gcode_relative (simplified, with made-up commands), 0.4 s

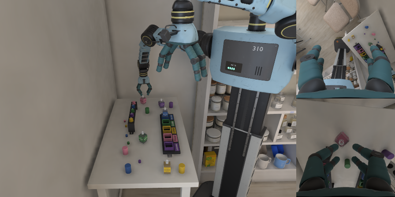R -27 -691 107, 0 1 -100, -70 71 0, 32, tips 19 -24 131, 19 24 131, -19 23 131, -19 -24 131. L 467 -92 542, 0 0 -100, 0 -100 0, 112, tips 19 66 131, 19 -66 131, -19 -66 131, -19 66 131. Base. Camera 953 201 741, -67 -59 -46, -64 77 -4

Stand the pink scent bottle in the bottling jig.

T1 G91 G1 X-2.8 Y-9.7 Z-5.2 A0.0 B-0.3 C-1.2 S31.8
T2 G91 G1 X0.0 Y0.4 Z0.1
